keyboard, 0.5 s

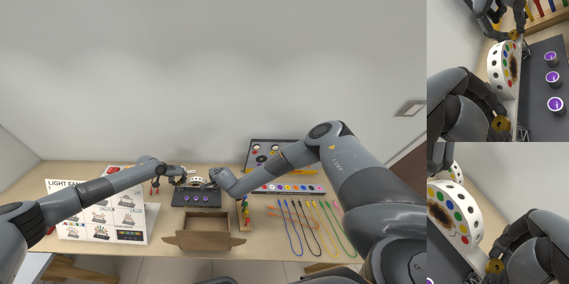R 4 670 419, 0 100 0, -23 0 97, 17, tips 17 30 123, 25 63 124, 6 63 124, -13 40 59. L -186 671 424, -1 100 -1, -86 -2 -51, 17, tips 17 -30 123, 25 -64 124, 6 -63 124, -13 -41 57. Base. Camera 782, 0 67 74, 100 0 0

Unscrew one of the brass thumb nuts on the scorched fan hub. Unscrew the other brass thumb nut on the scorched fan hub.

R> r1 q43 x15 ring 0 1 0 L> d2 q43 x15
